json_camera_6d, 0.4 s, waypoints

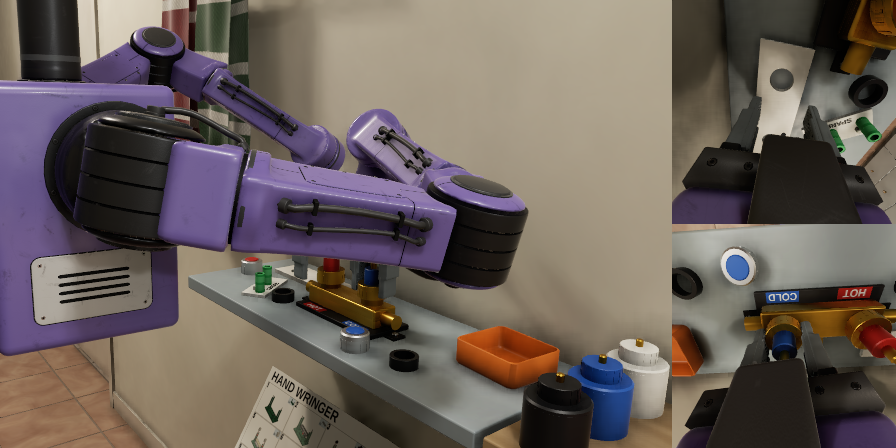R 55 89 946, -3 98 21, -71 -17 68, 42. L -36 80 1152, -2 98 21, -79 11 -61, 55. Base. Camera 347, 3 -98 -21
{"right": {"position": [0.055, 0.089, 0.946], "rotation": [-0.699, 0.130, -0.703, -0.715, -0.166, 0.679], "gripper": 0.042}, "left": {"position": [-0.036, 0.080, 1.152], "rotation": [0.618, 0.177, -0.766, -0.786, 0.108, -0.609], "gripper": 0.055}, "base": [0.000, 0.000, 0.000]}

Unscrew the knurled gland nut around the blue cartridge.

{"right": {"position": [0.054, 0.089, 0.946], "rotation": [0.234, 0.208, -0.950, -0.972, 0.019, -0.235], "gripper": 0.032}, "left": {"position": [-0.036, 0.080, 1.152], "rotation": [0.617, 0.178, -0.766, -0.786, 0.109, -0.608], "gripper": 0.055}, "base": [0.000, 0.000, 0.000]}
